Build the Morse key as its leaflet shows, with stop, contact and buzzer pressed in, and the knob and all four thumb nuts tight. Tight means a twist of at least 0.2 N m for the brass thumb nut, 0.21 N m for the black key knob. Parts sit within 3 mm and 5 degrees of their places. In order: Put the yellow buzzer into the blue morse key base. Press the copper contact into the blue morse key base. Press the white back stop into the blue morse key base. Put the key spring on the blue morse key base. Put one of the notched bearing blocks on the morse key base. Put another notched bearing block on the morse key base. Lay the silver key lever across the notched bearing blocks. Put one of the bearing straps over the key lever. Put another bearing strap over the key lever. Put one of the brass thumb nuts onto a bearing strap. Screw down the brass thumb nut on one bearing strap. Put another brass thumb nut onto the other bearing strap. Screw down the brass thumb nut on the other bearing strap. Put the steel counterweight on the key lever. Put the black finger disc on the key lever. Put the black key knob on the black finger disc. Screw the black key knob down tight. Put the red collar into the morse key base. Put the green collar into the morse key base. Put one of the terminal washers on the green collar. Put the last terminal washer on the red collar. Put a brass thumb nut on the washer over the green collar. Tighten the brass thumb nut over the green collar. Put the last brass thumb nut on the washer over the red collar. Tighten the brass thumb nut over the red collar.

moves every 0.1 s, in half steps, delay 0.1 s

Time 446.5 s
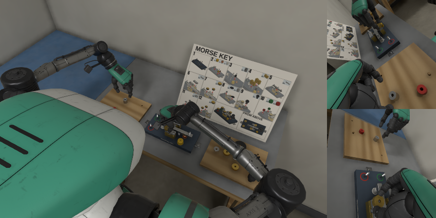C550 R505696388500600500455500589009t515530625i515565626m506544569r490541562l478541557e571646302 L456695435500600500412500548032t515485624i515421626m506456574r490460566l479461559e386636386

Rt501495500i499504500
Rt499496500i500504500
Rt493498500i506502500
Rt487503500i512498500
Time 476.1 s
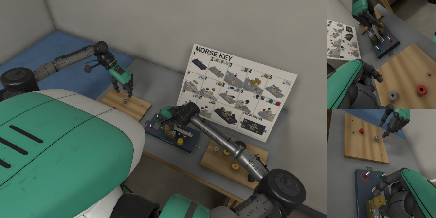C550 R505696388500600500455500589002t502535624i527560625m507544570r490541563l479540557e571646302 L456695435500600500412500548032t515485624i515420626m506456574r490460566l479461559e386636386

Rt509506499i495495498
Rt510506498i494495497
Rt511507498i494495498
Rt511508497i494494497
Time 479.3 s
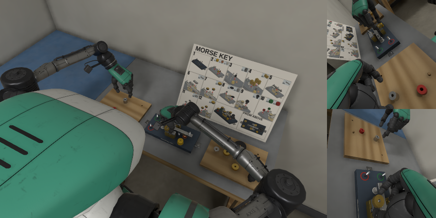C550 R505696388500600500455500589016t508526624i522570625m507544570r490541563l479540557e571646302 L456695435500600500412500548032t515485624i515420626m506456574r490460566l479461559e386636386

Rt490508500i510492500
Rt498509500i503492500
Rt505510499i496491498
Rt508510499i494490498
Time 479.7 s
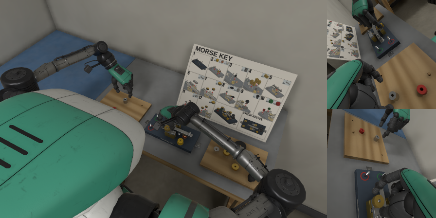C550 R505696388500600500455500589001t500536624i529560625m507544570r490541563l479540557e571646302 L456695435500600500412500548032t515485624i515421626m506456574r490460566l479461559e386636386

Rt509506499i496494498
Ri496494498
Rt509505499i495495498
Rt510505499i495495498
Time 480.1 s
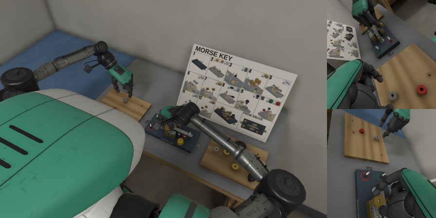C550 R505696388500600500455500589002t502535624i527560625m507544570r490541563l479540557e571646302 L456695435500600500412500548032t515485624i515421626m506456574r490460566l479461559e386636386

Rt511505499i494495498
Rt512506498i494495497
Rt513507498i494494497
Rt513508498i495493497
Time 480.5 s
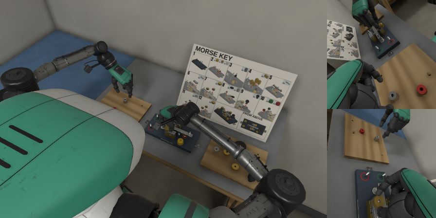C550 R505696388500600500455500589007t506532624i520564625m507544570r490541563l479540557e571646302 L456695435500600500412500548032t515485624i515420626m506456574r490460566l479461559e386636386

Ri496492498
Rt507498500i497502500
Rt506496500i498504500
Rt504495500i499505500
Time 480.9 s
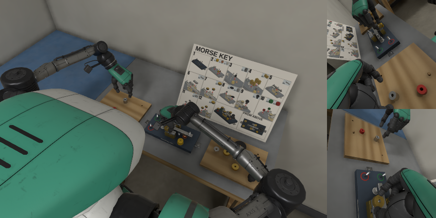C550 R505696388500600500455500589012t514528624i516568625m507544570r490541563l479540557e571646302 L456695435500600500412500548032t515485624i515421626m506456574r490460566l479461559e386636386

Rt497497500i503503500
Rt490500500i510499500
Rt486505500i514495500
Rt486508500i512493500
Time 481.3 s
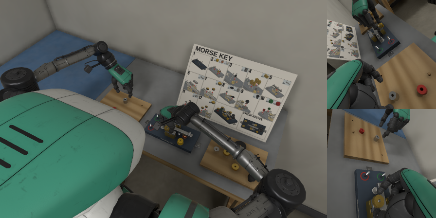C550 R505696388500600500455500589014t505527624i525568625m507544570r490541563l479540557e571646302 L456695435500600500412500548032t515485624i515420626m506456574r490460566l479461559e386636386

Rt494508500i506493500
Rt502509500i498491499
Rt508511499i494490498
Rt509507500
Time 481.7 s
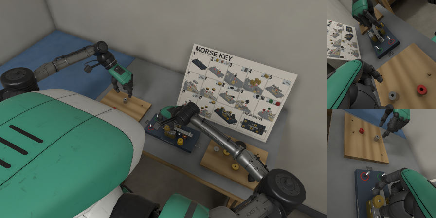C550 R505696388500600500455500589001t501536625i528559625m507544570r490541563l479540557e571646302 L456695435500600500412500548032t515485624i515421626m506456574r490460566l479461559e386636386

hold
Rt509505499i496495498
Rt510505499i495495498
Rt511505498i494495497
Rt512505498i494495497
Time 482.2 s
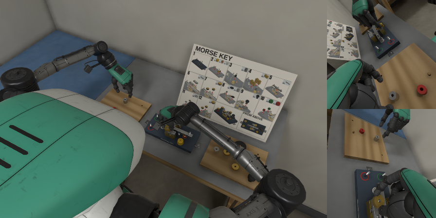C550 R505696388500600500455500589003t502535624i525561625m507544570r490541563l479540557e571646302 L456695435500600500412500548032t515485624i515421626m506456574r490460566l479461559e386636386

Rt514506498i494495497
Rt514507498i494494498
Rt511509498i495493498
Rt506509498
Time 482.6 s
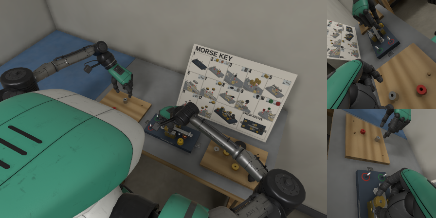C550 R504696387500600500454500589008t512531624i518564625m507544570r490541563l479540557e571646302 L456695435500600500412500548032t515485624i515421626m506456574r490460566l479461559e386636386

Rt502504499i499496499
Rt500498500i499503500
Rt500495500i499506500
hold
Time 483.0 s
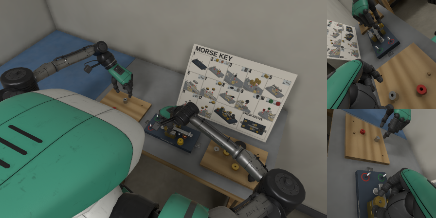C550 R505696388500600500455500589011t515529625i516567625m507544570r490541563l479540557e571646302 L456695435500600500412500548032t515485624i515421626m506456574r490460566l479461559e386636386

hold
hold
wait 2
Rt500499500i500499500m500500502r500500502l500500501
Rt500498500m499499504r500499503l500499503
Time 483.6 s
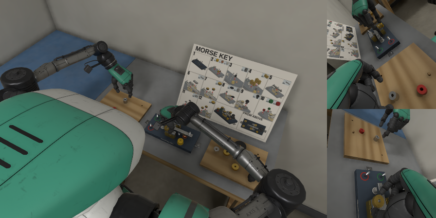C550 R505696388500600500455500589017t515525624i515570625m507544571r490541563l479540557e571646302 L456695435500600500412500548032t515485624i515420626m506456574r490460566l479461559e386636386

Rr500499503
Rt500497500i500502500m500500502
R500500500
hold
R500502500
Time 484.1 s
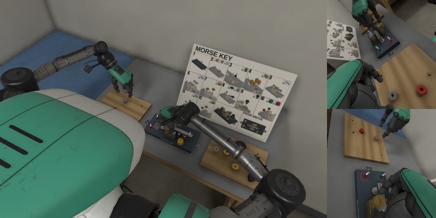C550 R505696388500600500455500589020t515522624i515572625m507544574r490540566l479539560e571646302 L456695435500600500412500548032t515485624i515420626m506456574r490460566l479461559e386636386

hold
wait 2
R500500500
R500502500
hold
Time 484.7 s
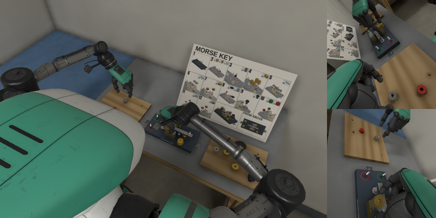C550 R505697388500600500455500589021t515522624i515572625m507544574r490540566l479539560e571646302 L456695435500600500412500548032t515485624i515421626m506456574r490460566l479461559e386636386

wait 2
R499502498
hold
R502502499
hold
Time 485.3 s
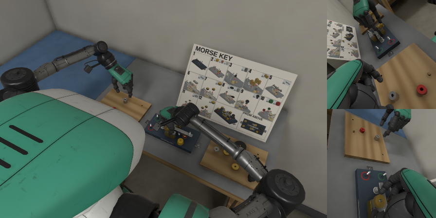C550 R505697388500600500455500589021t515522624i515572625m507544574r490540566l479539560e571647301 L456695435500600500412500548032t515485624i515421626m506456574r490460566l479461559e386636386

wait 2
R500498500
R498496501
hold
R499496498
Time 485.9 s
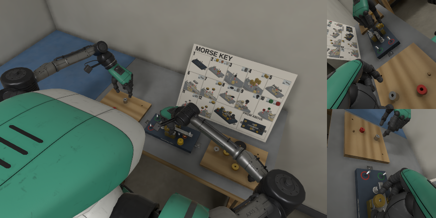C550 R505697388500600500455500589021t515522624i515572625m507544574r490540566l479539560e571647302 L456695435500600500412500548032t515485624i515421626m506456574r490460566l479461559e386636386

R501494497
hold
R500498500
hold
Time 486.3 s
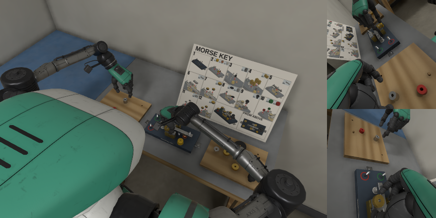C550 R505696388500600500455500589021t515522624i515572625m507544574r490540566l479539560e571646301 L456695435500600500412500548032t515485624i515420626m506456574r490460566l479461559e386636386

hold
Rt501506500i500496500
hold
Rt500506500
Rt500505500i500496500
Rt500504500
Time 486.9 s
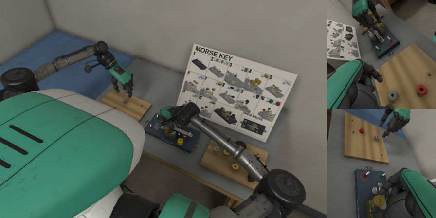C550 R505696388500600500455500589013t515528624i515569625m507544574r490540566l479539560e571646301 L456695435500600500412500548032t515485624i515421626m506456574r490460566l479461559e386636386

Rt500501500i500499500
Rt500504498i500497499r500500499
Rt501508497i501493498m500500497r500500497l501500498
Rt501511497i502490498
Rm500500497r500500497l501500497
Ri501490497m500500497r500500497l501500497
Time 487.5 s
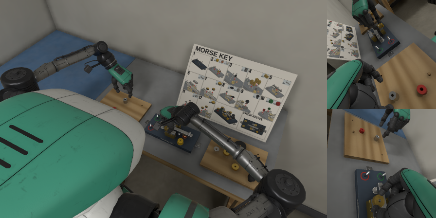C550 R505697388500600500455500589009t515531624i516567625m507544571r490540563l479539557e571646301 L456695435500600500412500548032t515485624i515421626m506456574r490460566l479461559e386636386

R500498500t501511497i501489497m500500497r500500497
Rt500509498i500491498m500500497r500500497l500500498
Rt500505499i500495499m500500497r500500497l500500498
Ri500496499m500500497r500501498l500501498
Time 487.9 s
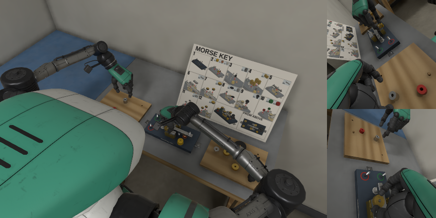C550 R505696388500600500455500589010t515530624i515567625m507544567r490540559l479539554e571646302 L456695435500600500412500548032t515485624i515420626m506456574r490460566l479461559e386636386

Rm500501498
Rr499502500
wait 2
Ri500494499r500501499l500501500
Rt501507498i501494499l500501499
Rt500507498
Ri501493498m500500499r500500499
Rt500508498
hold
Ri501492498m500500499r500501499l500501499
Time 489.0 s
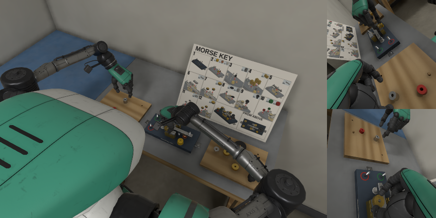C550 R505696388500600500455500589010t515531624i515567625m507545563r490543556l478542551e571646302 L456695435500600500412500548032t515485624i515421626m506456574r490460566l479461559e386636386

hold
Rt500509498r500501499
Rm500500499
hold
Ri501491498
hold
R500498500500506500500t500510497
R500498500500518500500
R500500500500528500500t501511497i502490498
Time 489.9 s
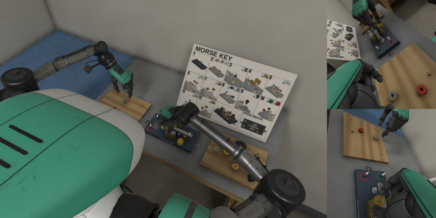C550 R505696388500600500461500592010t515531624i515567625m507545563r490543556l478542551e571647302 L456695435500600500412500548032t515485624i515420626m506456574r490460566l479461559e386636386

R500500500500532500500i501490498
R500498500500532500500t502509498i501492498
R500500500500530500500t502505499i500496499m500500501
R500500500502530499500t503505499m500500502r500499501l500499501
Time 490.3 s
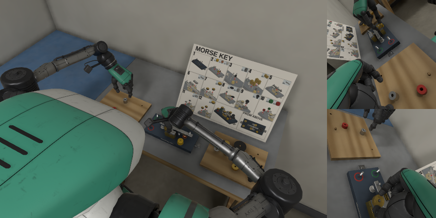C550 R505696388500600500483500599010t513530624i516566625m507545563r490543556l478542551e570648303 L456695435500600500412500548032t515485624i515421626m506456574r490460566l479461559e386636386

R499498498500530500500
R499500498500532500500t504507499i500495499m500500502r500499501
R500500500500532500500t504506499i500495499r500500501l501500501
R499500498499530498500t504507498i500494498
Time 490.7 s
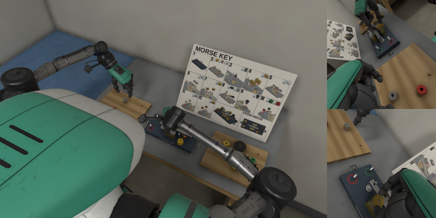C550 R505696388500600500507500600010t514530624i515567625m507545565r490542558l478541552e568650305 L456695435500600500412500548032t515485624i515421626m506456574r490460566l479461559e386636386

R499500498499530498500t504509498i501492498m500500499
R497500499500530500500t504509497i501491498m500500498r500501499l500500499
R498500501500532500500t503507498i501492498r499501498
R500498500500532500500t502505499i500495499
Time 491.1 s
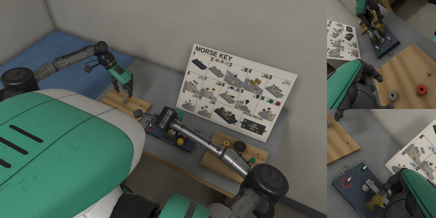C550 R505696388500600500529500596009t515531624i515567625m507545564r490543557l478541552e564652309 L456695435500600500412500548032t515485624i515420626m506456574r490460566l479461559e386636386

R500498500499530498500i500495499m500500501r500499500
R499500498499530498500t503507499i501493499
R499500498500530500500t503509497i501492498m499500500
R500500500500524500500t503510497i501490497m500500499r500501499
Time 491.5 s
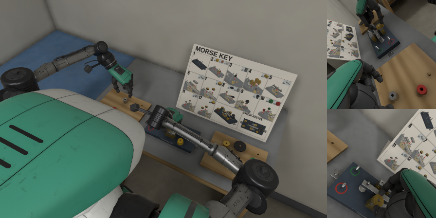C550 R505696388500600500550500586010t514531624i516567625m507545564r490542557l478541552e560654313 L456695435500600500412500548032t515485624i515421626m506456574r490460566l479461559e386636386

Rt504511497i501489497l500501499
Rt504513497i501488497
Ri501489497m500501499
hold
R499500498500514500500t505512496
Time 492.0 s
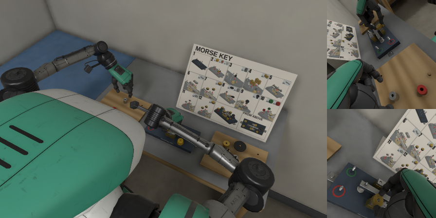C550 R505696388500600500554500584009t514531624i515566625m507545563r490543556l478542551e559654314 L456695435500600500412500548032t515485624i515421626m506456574r490460566l479461559e386636386

R499500498500540500500
R498500501500558500500
R498498501500554500500
R500498500499540498500
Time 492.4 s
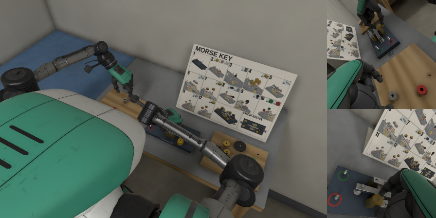C550 R505696388499600500579500561009t514531624i515566625m507546563r490543556l478542551e552657319 L456695435500600500412500548032t515485624i515421626m506456574r490460566l479461559e386636386

R501500497499530498500
R500500500502526499500
R500500500500524500500
R500498500500524500500
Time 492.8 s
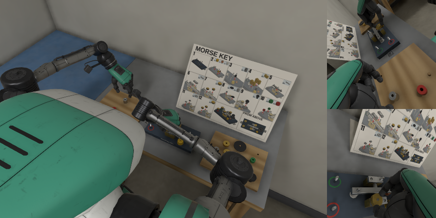C550 R506696387500600500590500544009t514532624i515565625m507545563r490543556l478542551e547659322 L456695435500600500412500548032t515485624i515421626m506456574r490460566l479461559e386636386

R500500500500526500500
R501500502500528500500
R500498500500534500500
R500498500500542500500
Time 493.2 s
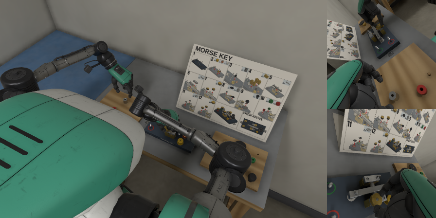C550 R505697387500600500597500524007t513532623i515565624m507545563r490543556l478542551e546649327 L456695435500600500412500548032t515485624i515420626m506456574r490460566l479461559e386636386

R501498502500546500500
R502498504500546500500
R502496504500552500500t507511497i501492498
R501496502500558500500
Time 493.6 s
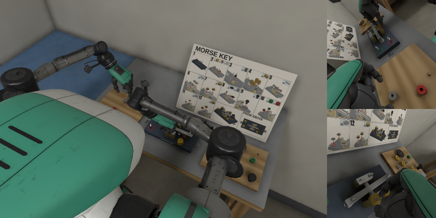C550 R505697386500600500599500489006t512533623i515563624m507545563r490543556l478542551e541639332 L456695435500600500412500548032t515485624i515421626m506456574r490460566l479461559e386636386

R501496502500558500500t509510498
R502498504500540500500t509510498
R505498506500518500500
R505498506i500495499
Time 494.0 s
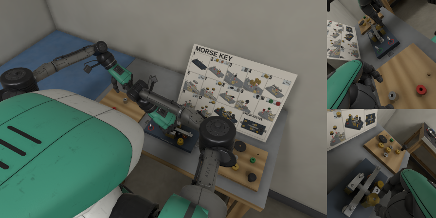C550 R504696386500600500592499461003t512535623i516561624m507545563r490543556l478542551e536635335 L456695435500600500412500548032t515485624i515421626m506456574r490460566l479461559e386636386

hold
R501500502500500500500t508508498i500496499
Rt503503499i500498499
Rt499499500i500500499
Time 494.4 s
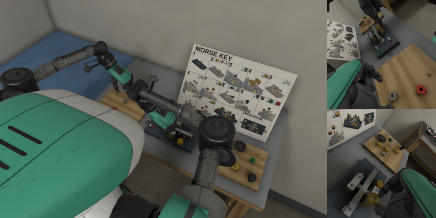C550 R504696386500600499592499461003t514536623i516561624m507545563r490543556l478542551e536634335 L456695435500600500412500548032t515485624i515421626m506456574r490460566l479461559e386636386

Rt499498500i500501500
Rt500497500i500502500
R503500501t501497500i500502500
Rt501495500i500505500
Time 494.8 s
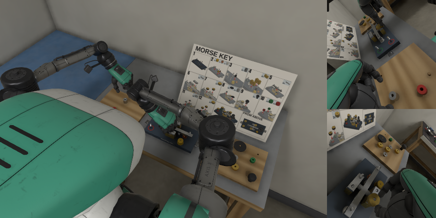C550 R505696386500600500592499461008t512532623i516564624m507545563r490543556l478542551e536634335 L456695435500600500412500548032t515485624i515421626m506456574r490460566l479461559e386636386

Rt503490501i500507501m500499505r500500503l500499501
Ri500505501m500499506r500498506l501498505
Rt502495501m500500506r500499504l500498504
Rm500500506r500497504l501499506
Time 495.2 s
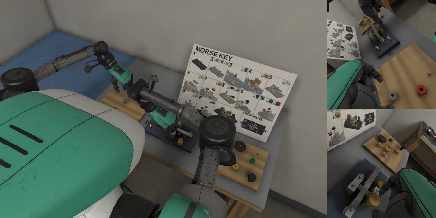C550 R505696386500600500592499461019t514523624i515570625m507544568r490542561l478540555e536634335 L456695435500600500412500548032t515485624i515421626m506456574r490460566l479461559e386636386

Rm500499505r500498504
Ri499501501m499500502l501499504
Rm499500502l500500502
Rr500501501l500500501
hold
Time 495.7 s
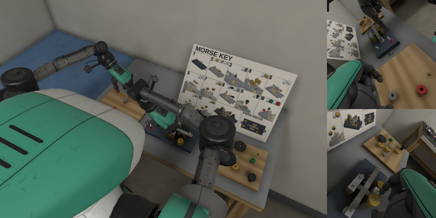C550 R505696386500600500592499461020t515522625i515572626m506544574r490540565l479539560e536634335 L456695435500600500412500548032t515485624i515421626m506456574r490460566l479461559e386636386

Rm500500501
Rr500500501
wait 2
R500500500500490500500
R499500503500466500500
R497500504500446500500
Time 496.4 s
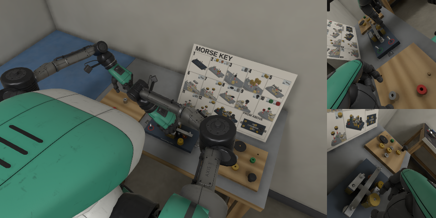C550 R505696386500600500596499472020t515522625i515572626m506544574r490540566l479539560e537633334 L456695435500600500412500548032t515485624i515420626m506456574r490460566l479461559e386636386

R496498502500440500500
R496498502500440500500
R498500501500438500500
R498498501500438500500
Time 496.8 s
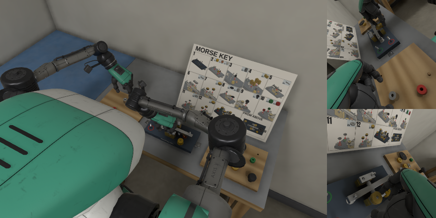C550 R504696387501600499598499517020t515522625i515572626m506544574r490540566l479539560e544630332 L456695435500600500412500548032t515485624i515421626m506456574r490460566l479461559e386636386

R498498501500438500500
R498498501500440500500
R497500499501440502500i501498499
R497500499501438502500i501497499
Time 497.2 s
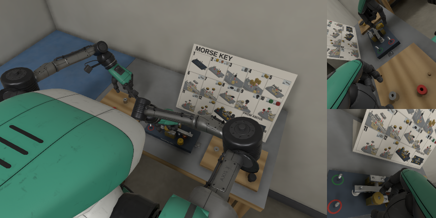C550 R504696387501600500580499559021t515522625i515574626m506544574r490540566l479539560e552627326 L456695435500600500412500548032t515485624i515421626m506456574r490460566l479461559e386636386

R498500501500438500500i501496499
R498500501500440500500i500496499
R497498499500440500500i500495499
R499498498501438502500
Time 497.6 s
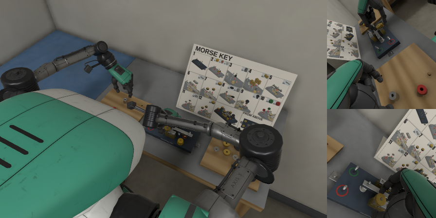C550 R503696387501600500545500589020t515522625i515572625m506544574r490540566l479539560e560625319 L456695435500600500412500548032t515485624i515421626m506456574r490460566l479461559e386636386

R502498499501438502500
R502500499500440500500
R502500499498440501500
R502500499499438503500
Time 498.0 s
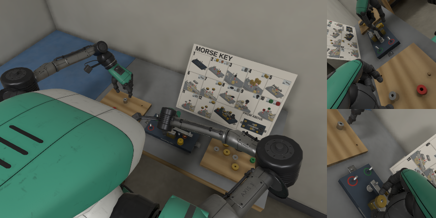C550 R503696387501600500500500600019t515522625i515569625m506544574r490540566l479539560e567625311 L456695435500600500412500548032t515485624i515421626m506456574r490460566l479461559e386636386

R504500500501440502500i500500501
R504498500500442500500i500502501
R503498501500444500500
R502500504501450502500
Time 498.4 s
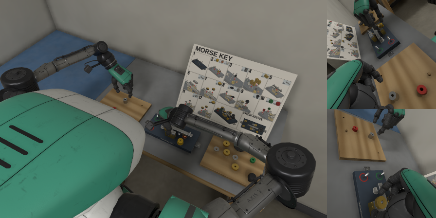C550 R504696387501600501457500590020t515522625i515571626m506544574r490540566l479539560e570623306 L456695435500600500412500548032t515485624i515421626m506456574r490460566l479461559e386636386

R501500502498456501500
R500498500498458501500
R500500500500456500500
R502500499500452500500
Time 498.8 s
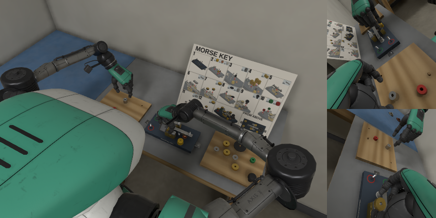C550 R504696388501600500430500572020t515522625i515571626m506544574r490540566l479539560e570626306 L456695435500600500412500548032t515485624i515421626m506456574r490460566l479461559e386636386

R502500499500446500500
R500500500500442500500
R500500500500456500500
R499500498500480500500
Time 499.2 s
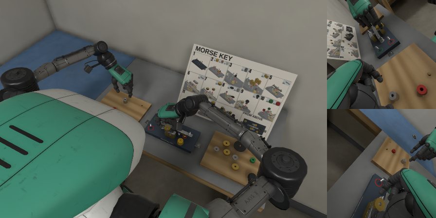C550 R504696388500600500409500541020t515522625i515571626m506544574r490540566l479539560e568633309 L456695435500600500412500548032t515485624i515421626m506456574r490460566l479461559e386636386

hold
hold
hold
hold
hold
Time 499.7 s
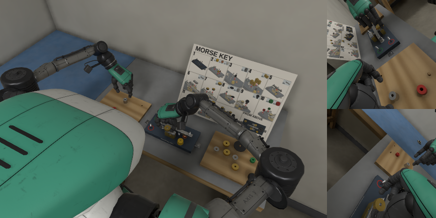C550 R504696387501600500408500539020t515522625i515571626m506544574r490540566l479539560e568633309 L456695435500600500412500548032t515485624i515421626m506456574r490460566l479461559e386636386

Rt500504500i499496500
R497498499t500506500i499495500
Rt500506500i500494500
R500498500t500500499i500494500
Ri501494500
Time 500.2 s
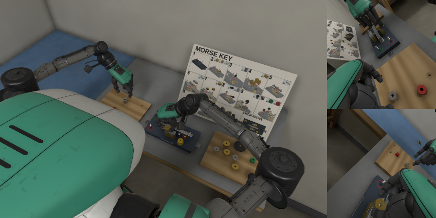C550 R504696387501600500408500539014t515525625i515565626m506544574r490540566l479539560e568633309 L457695435500600500412500548032t515485624i515421626m506456574r490460566l479461559e386636386

Ri501493500
R500500500i501493500
Ri500497499
Rt501505500i501495498m500500499r500500499l500500499
